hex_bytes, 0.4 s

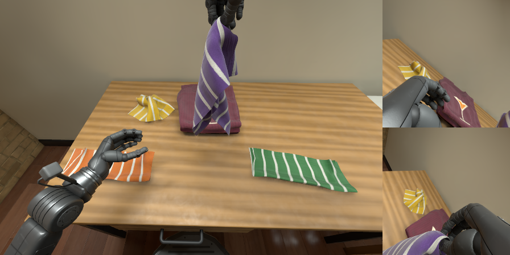R 60 101 342, 0 100 0, -48 0 88, 0, tips 17 43 124, 21 59 124, 4 53 126, -12 51 122, -28 53 109. L -151 372 264, 89 17 43, 44 0 -90, 46, tips 14 -17 125, 21 -77 125, 4 -77 125, -12 -78 122, -28 -80 109. Base. Head 0 46. Camera 1374, 0 76 65, 100 0 0

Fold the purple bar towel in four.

8047FE7FF800800800FFF8008008008008008008008008008008008008008008007FF8037FF80080080085C8008008008008008008008008008008008008008008006CB6A1774800800
